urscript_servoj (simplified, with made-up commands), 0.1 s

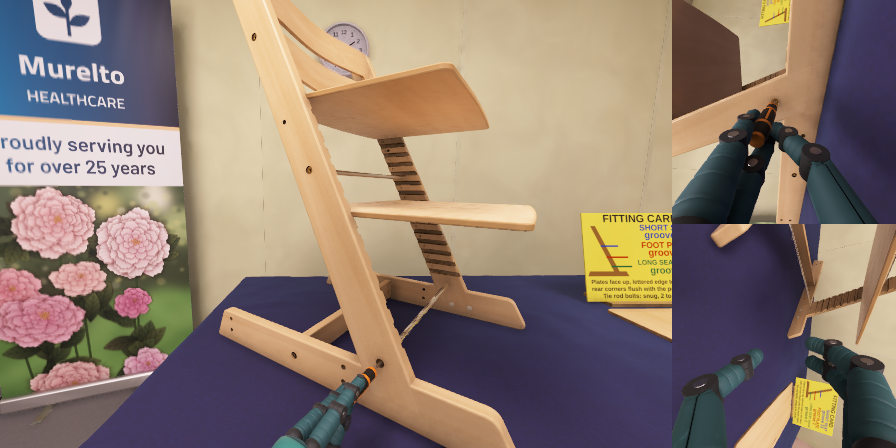R joints 1 91 -14 119 35 -17 51, 484 -388 222, 83 25 -49, 47 15 87, 46, tips 0 -32 145, 12 31 147, -12 32 146. L joints 10 4 -22 87 -25 4 30, 525 27 74, 89 -45 1, 0 -1 -100, 0, tips 0 -8 147, 12 -35 158, -12 -15 157. Torso joints 484. Base. Head 5 7. Camera 199 9 363, 99 9 -13, 9 -100 0
right: servoj([0.0101, 1.5941, -0.2357, 2.0770, 0.6084, -0.2902, 0.8919])
right: rq_move(162)
right: set_thumb([0.000, -0.032, 0.145])
right: set_index([0.012, 0.031, 0.147])
right: set_middle([-0.012, 0.032, 0.146])
left: servoj([0.1743, 0.0724, -0.3830, 1.5131, -0.4444, 0.0676, 0.5312])
left: rq_move(255)
left: set_thumb([0.000, -0.008, 0.147])
left: set_index([0.012, -0.035, 0.158])
left: set_middle([-0.012, -0.015, 0.157])
set_torso([0.484])
set_base([0.000, 0.000, 0.0000])
set_head([0.0935, 0.1266])

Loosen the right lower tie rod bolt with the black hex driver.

right: servoj([0.0175, 1.5936, -0.2434, 2.0741, 0.6113, -0.2896, 0.8892])
right: rq_move(161)
right: set_middle([-0.012, 0.031, 0.146])
left: servoj([0.1844, 0.0690, -0.3886, 1.5058, -0.3910, 0.0560, 0.5853])
left: set_thumb([0.000, -0.037, 0.124])
left: set_index([0.012, 0.025, 0.140])
left: set_middle([-0.012, -0.035, 0.157])
set_head([0.0921, 0.1267])
